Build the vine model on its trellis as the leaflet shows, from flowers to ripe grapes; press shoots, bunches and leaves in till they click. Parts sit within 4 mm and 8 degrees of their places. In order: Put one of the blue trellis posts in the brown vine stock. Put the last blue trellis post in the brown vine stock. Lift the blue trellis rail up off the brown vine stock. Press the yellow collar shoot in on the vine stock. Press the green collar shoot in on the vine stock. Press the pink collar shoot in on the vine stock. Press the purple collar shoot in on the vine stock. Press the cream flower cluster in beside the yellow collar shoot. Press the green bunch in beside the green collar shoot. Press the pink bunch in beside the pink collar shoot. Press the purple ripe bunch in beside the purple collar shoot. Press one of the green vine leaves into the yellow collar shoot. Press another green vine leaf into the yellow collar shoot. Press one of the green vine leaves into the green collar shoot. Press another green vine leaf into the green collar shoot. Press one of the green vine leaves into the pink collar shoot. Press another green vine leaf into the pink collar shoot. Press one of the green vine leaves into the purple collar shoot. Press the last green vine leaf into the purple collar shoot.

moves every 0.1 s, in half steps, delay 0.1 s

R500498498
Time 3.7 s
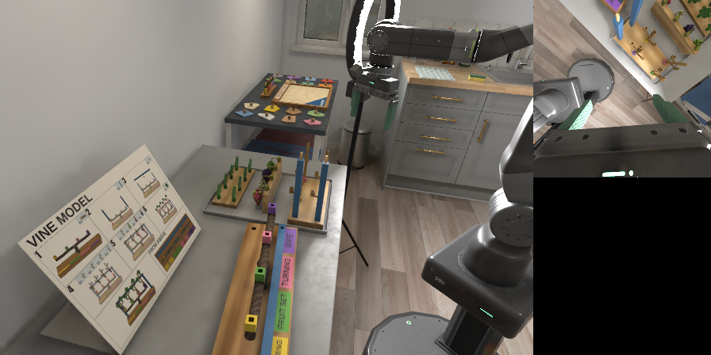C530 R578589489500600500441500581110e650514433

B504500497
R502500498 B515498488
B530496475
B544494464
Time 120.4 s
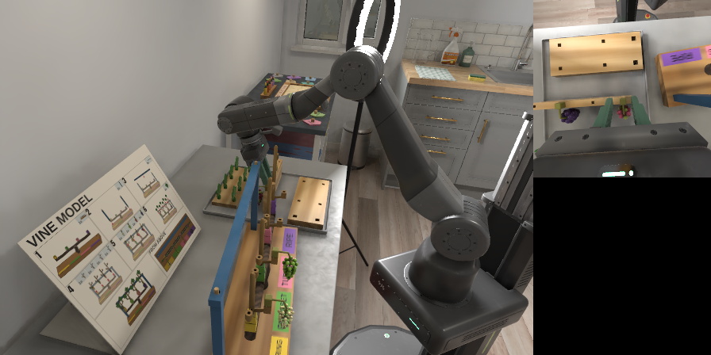C530 R508640487537592492479500402032e552542444

R502534498
R502528498502500500500
R502516500
hold
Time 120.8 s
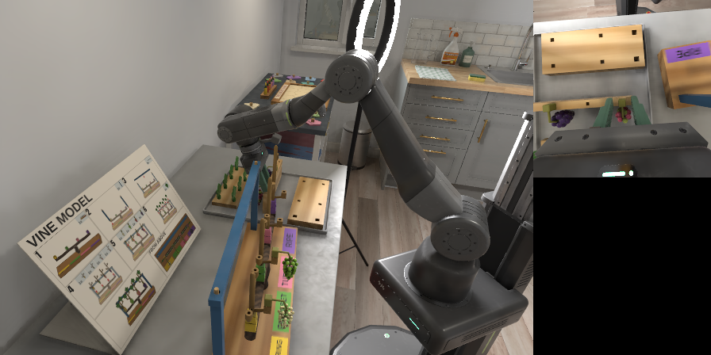C530 R507647487538592492479500402032e549545444

hold
R504498497500500502468
hold
R502498500500500500500
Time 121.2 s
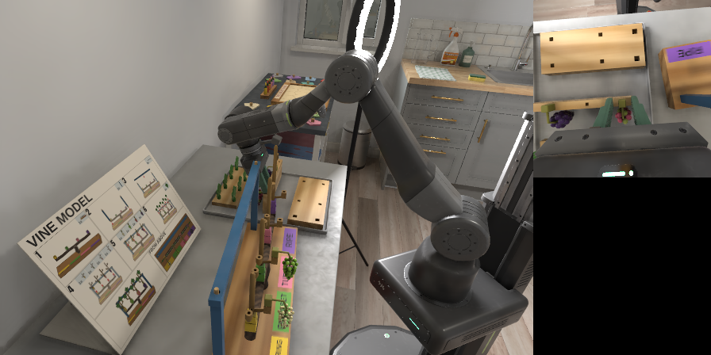C530 R508647487537593492479500402032e550545444

hold
hold
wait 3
R502484500
R502468500
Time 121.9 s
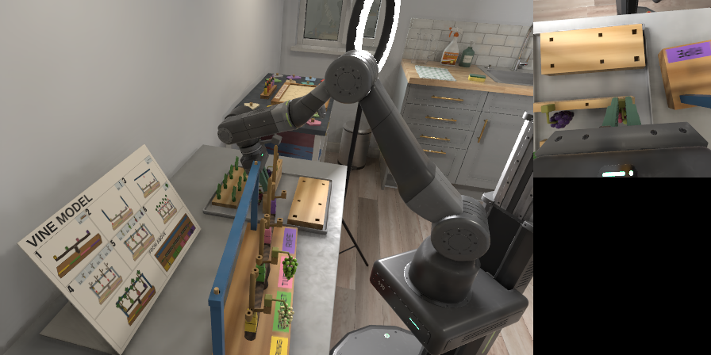C530 R508647487537592492479500402012e550545444

R506438497498496502500
R513418492496490503500
R534406482491474508500
R554406473486456512500
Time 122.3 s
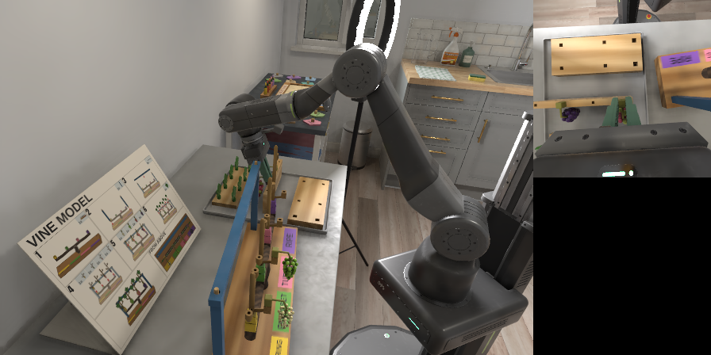C530 R509633486536593492485498401012e558537441

R571402464483440519500
R576400459481432519500
R572408456481428519500
R563420451483426519500
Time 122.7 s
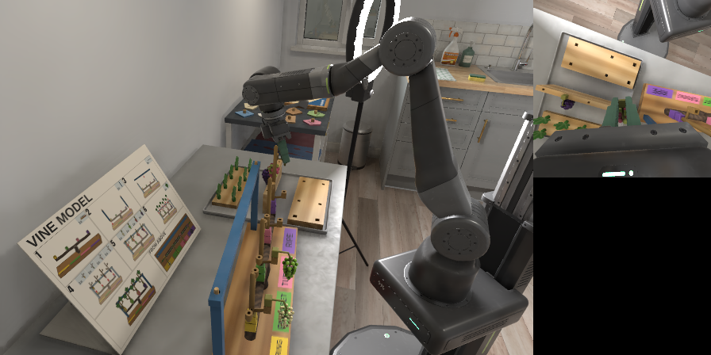C530 R522615480527596494524488404012e576525433

R550438447485424519500
R537452443489424518500
R523468440491424520500
R514480435493424519500
